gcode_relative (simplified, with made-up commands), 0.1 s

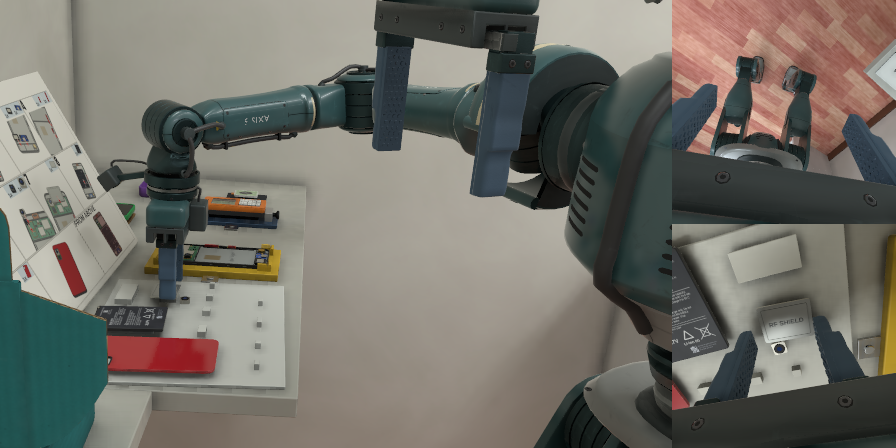R 402 -487 31, 0 0 -100, -39 -92 0, 50. L 353 7 322, 0 0 -100, 0 -100 0, 110. Camera 626 395 421, -44 -84 -31, -89 44 8

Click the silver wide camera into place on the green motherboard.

T1 G91 G1 X-6.9 Y7.0 Z-0.9 A0.0 B-0.1 C2.1 S50.2
